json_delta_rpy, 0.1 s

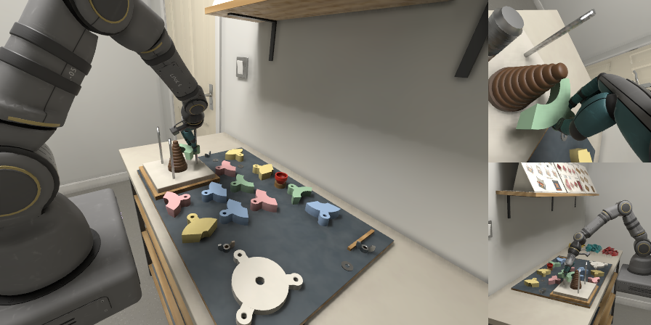R 437 293 108, 26 1 -97, -4 100 0, 8, tips 14 24 104, 13 52 105, 5 38 53. Base. Camera 169 -379 409, 53 72 -45, 82 -57 5

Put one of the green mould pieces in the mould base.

{"arm": {"position": {"x": -0.1, "y": 0.2, "z": -10.6}, "grip": 0.00}}
